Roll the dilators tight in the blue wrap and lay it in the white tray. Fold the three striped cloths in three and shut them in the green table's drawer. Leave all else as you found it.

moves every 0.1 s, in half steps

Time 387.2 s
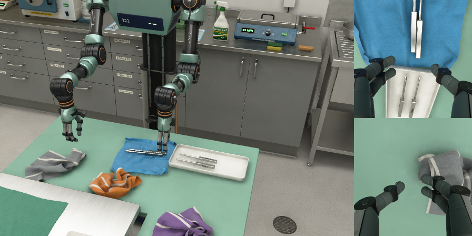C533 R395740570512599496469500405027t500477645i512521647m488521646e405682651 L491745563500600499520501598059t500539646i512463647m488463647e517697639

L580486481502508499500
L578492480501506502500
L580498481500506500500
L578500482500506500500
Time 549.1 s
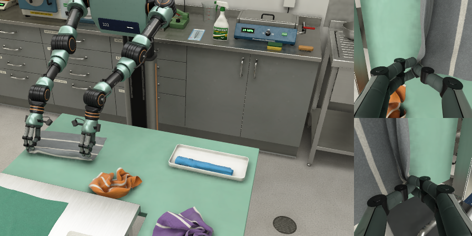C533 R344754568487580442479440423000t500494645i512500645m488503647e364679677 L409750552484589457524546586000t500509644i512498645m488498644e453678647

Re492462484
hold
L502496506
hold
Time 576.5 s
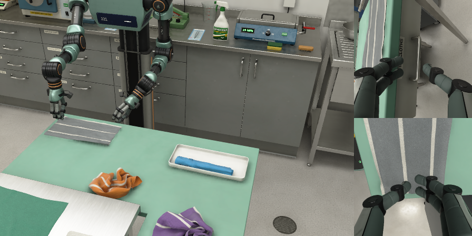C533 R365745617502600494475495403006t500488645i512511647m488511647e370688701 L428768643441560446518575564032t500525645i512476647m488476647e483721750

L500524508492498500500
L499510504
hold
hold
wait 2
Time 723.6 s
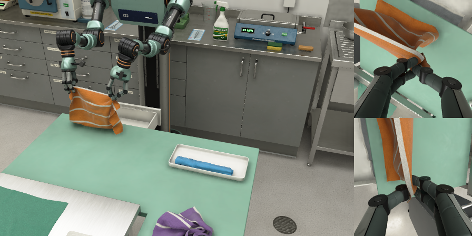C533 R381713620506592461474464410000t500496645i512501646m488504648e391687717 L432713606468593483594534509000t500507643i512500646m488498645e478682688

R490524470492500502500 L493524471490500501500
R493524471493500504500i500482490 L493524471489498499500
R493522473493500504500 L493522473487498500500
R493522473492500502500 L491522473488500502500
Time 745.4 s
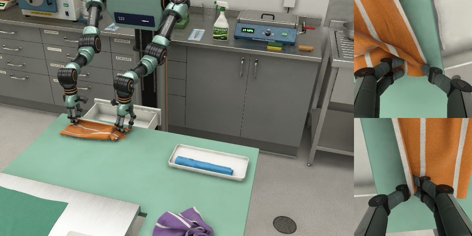C533 R382756623507599492473494404000t500496645i512501646m488503648e388692707 L443758610499600499560501580029t500523645i512477647m488478647e475695684

Lt500495500i500505500m500505500
Lt500495500i500505500m500505500
Lt500496500i500505500m500505500
Lt500496500i500505500m500505500
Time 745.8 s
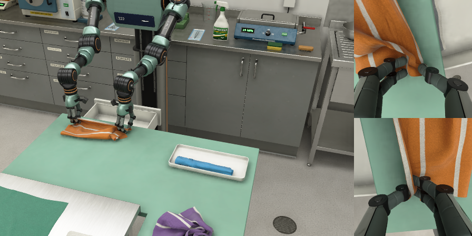C533 R382756623507599492473495404000t500496645i512501646m488503648e388692707 L443758610499600499560502580017t500517645i512482646m488483647e475695685

Lt500496500i500505500m500505500
L501506504i500505500m500505500
Lt500496500i500505500m500505500
Li500505500m500505500
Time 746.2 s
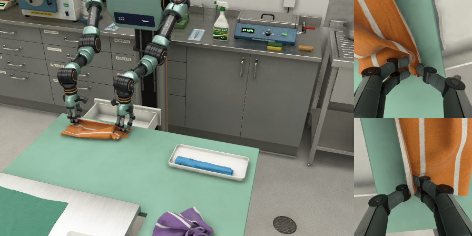C533 R382756623507599492473494404000t500496645i512501646m488503648e388692707 L443758610499600498560502580008t500513645i512487646m488490646e475695685

Lt500496500i500505500m500505500
Lt500496500i500505500m500505500
Li500505500m500505500
Lt500496500i500505500m500505500
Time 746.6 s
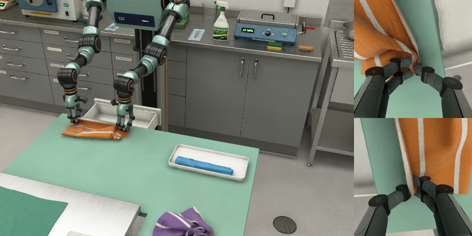C533 R382756623507599492473495404000t500496645i512501646m488503648e388692706 L443758610499600499560502580001t500511646i512491647m488494647e475695685

Lt500501500i500505500m500505500
L503506503i500506500m500506500
Lt500500499
Li500506499
L504506505t500497499i500502499m500503499
Lt500487495i500509496m500510495
Lt500478489i500516491m500517490
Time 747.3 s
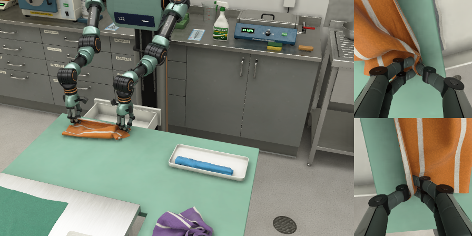C533 R382756623507599492473495404000t500496645i512501646m488503648e388692707 L443757610499600499560502580000t500513646i512495647m488498647e475695684

Lt500473485i500521489m500521488
hold
Li500520489m500520488
hold
L503506503
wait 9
R501496502 L501502504
R500490500 L501498502
R500482500 L502490499
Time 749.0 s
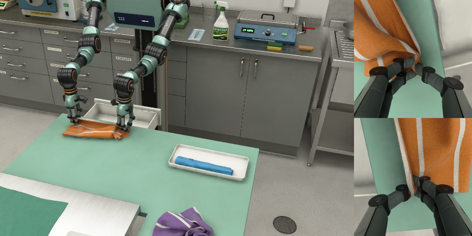C533 R382756623507599492473495404000t500496645i512501646m488503648e388692706 L443758610499600499560501580000t500512645i512495647m488499647e475695684

R500472500 L501478497
R499462498 L500466494498498501500
R499454496 L498460492498496501500
R498448494496500501500 L496456487496494501500
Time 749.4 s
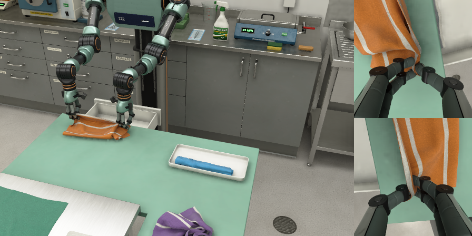C533 R381749622507599492473495404000t500496645i512501646m488503648e388691706 L443752609499600498558502581000t500512645i512496646m488499647e474694684

R497444490494500502500 L495454483497492503500
R497446490492500501500 L494452481495492504500
R496444487492500501500 L493452479495492504500
R496446489494500500500 L494452481495492504500
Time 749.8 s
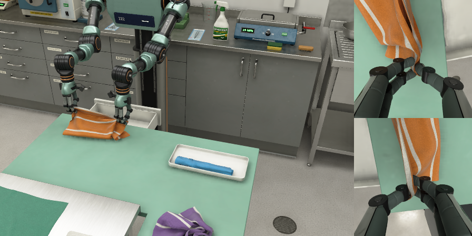C533 R380737619506599487473489404000t500496645i512501646m488503648e388690705 L441742604497600495554506584000t500512645i512496646m488499647e474690681

R497444490492500502500 L496452480495492504500
R498444492492500502500 L497450484495490506500
R499444496492500501500 L499450490495490506500
R499442496492498501500 L501450496495492504500
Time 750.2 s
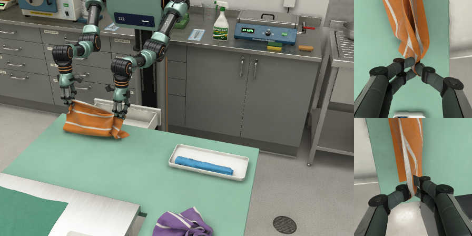C533 R380726616505598481473484405000t500496645i512501646m488503648e389688704 L440732600494599491547510587000t500512645i512496646m488499647e474687678

R500444500492498501500 L499450498493494504500
R500442500490500501500 L498448501494494506500
R501444502490500501500 L500448500494492506500
R501444504490500501500 L500448500493492504500
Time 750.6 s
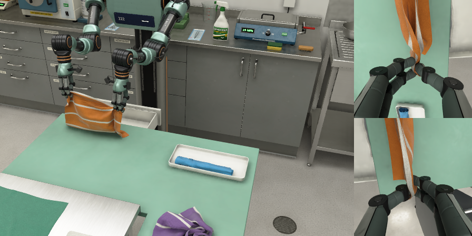C533 R380714616505597475473477406000t500496645i512501646m488503648e389688703 L440722599491599486543516589000t500512645i512496646m488499647e473687679

R501442502490500501500 L500448500493494504500
R501446502492500501500 L501450502493494504500
R501450502492498501500 L501452502495494506500
R501460504494498500500 L501462502497496503500
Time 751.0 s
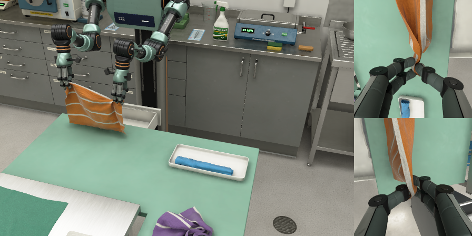C533 R380703616504595469474471408000t500496645i512501646m488503648e390686703 L440712599488598481538522590000t500512645i512496646m488499647e473686678

R501468504494500500500 L501468502497496503500
R501478502496500499500 L501480504
R499486503 L501486504498498501500
R499492503
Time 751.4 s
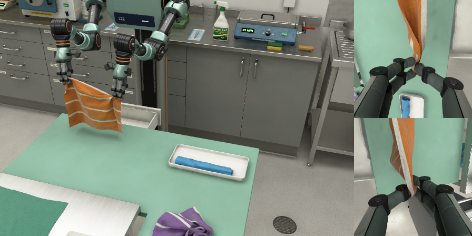C533 R380698616505594466474468409000t500496645i512501646m488503648e390686702 L440707599487597480535524590000t500512645i512496646m488499647e473686678

hold
hold
R501498502498500501500
hold
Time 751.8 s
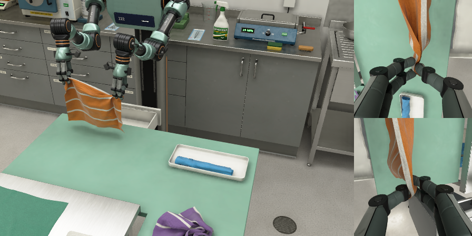C533 R379698615505594466474468409000t500496645i512501646m488503648e390685702 L440707599487597479535524590000t500512645i512496646m488499647e472686678

R501498504
hold
hold
hold
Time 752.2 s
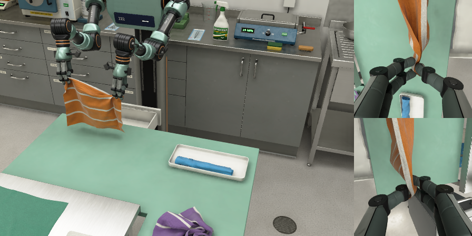C533 R379698616504594465474468409000t500496645i512501646m488503648e390686702 L440707599487597479535524590000t500512645i512496646m488499647e472686678

hold
R501498502
R500500500
hold
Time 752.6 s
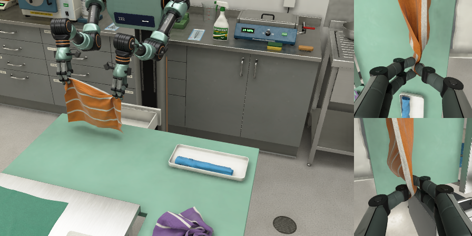C533 R379698615504594465474468409000t500496645i512501646m488503648e390686702 L440707599487597479535524590000t500512645i512496646m488499647e472686678

hold
hold
hold
R501500504 L501500504
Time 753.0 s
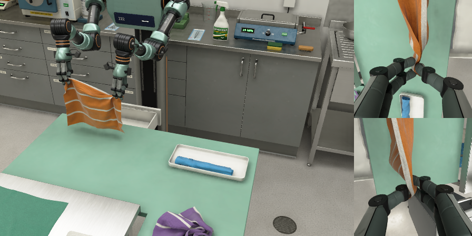C533 R379698615504594465474468409000t500496645i512501646m488503648e390686702 L440707599487597479535524590000t500512645i512496646m488499647e472686678

R501502508502500499500 L504502505
R502506512504500501500 L507506508500498500500
R500510515504500501500 L507510510502496499500
R503516516507500502500 L510516512504496499500
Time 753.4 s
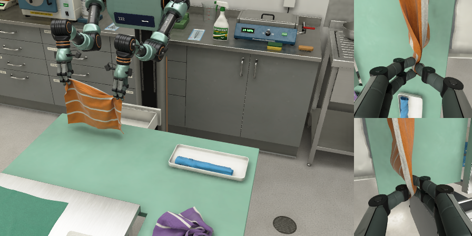C533 R380700617504595468474470408000t500496645i512501646m488503648e390686703 L441709600488597480534523591000t500512645i512496646m488499647e473687679

R501520516507502502500 L510518512506496498500
R501522510505502503500 L508522506504496499500
R499524503 L506524500
R496524495 L502524493
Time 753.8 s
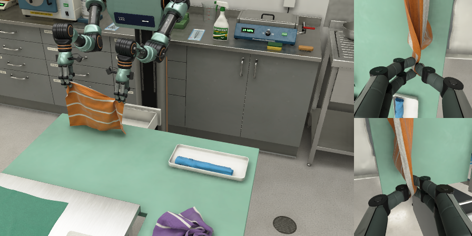C533 R380705619503596471474473407000t500496645i512501646m488503648e391688704 L442713601489598482532521592000t500512645i512496646m488499647e474689680

R494524487 L498524486498500501500
R494524481 L494522481496500501500
R493522477498500501500 L493522477496500501500
R492522475496500501500 L492522475496500501500
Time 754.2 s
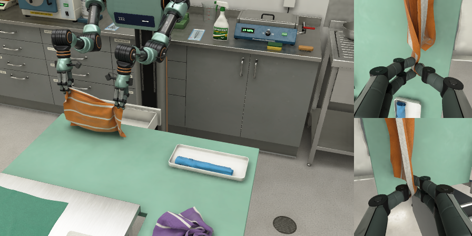C533 R378711614502596471474473407000t500496645i512501646m488503648e389687703 L441719596488597481532522592000t500512645i512496646m488499647e474688679

R492520473 L492522475494498502500
R492520475496500501500 L492520475494500502500
R493520477494500502500 L493520477494500502500
R493520477492500502500 L493520477490500501500
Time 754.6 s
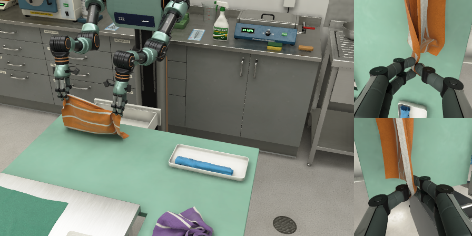C533 R377715609502595469474471408000t500496645i512501646m488503648e388685702 L440723591488597478532525592000t500512645i512496646m488499647e475685677

R493518477490500501500 L493520479488500502500
R493518479490500501500 L493518479487500504500
R493520479490500503500 L495518478487500504500
R493516479490500503500 L495516478489500504500
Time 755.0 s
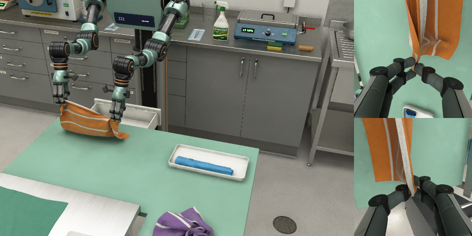C533 R375720603500593463474464410000t500496645i512501646m488503648e387685702 L438728585485594469531534589000t500512645i512496646m488499647e475686677

R494514481490500503500 L496516480490500503500
R495510485492500502500 L497510484490500503500
R496508489492500502500 L496508489492500502500
R498502494 L498504494494500502500
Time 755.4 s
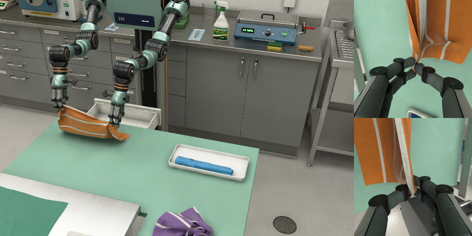C533 R374723599498591458475459412000t500496645i512501646m488503648e386684701 L437732581484592463530540587000t500512645i512496646m488499647e475686676

R499502498 L499500498
hold
L501498502
hold
hold
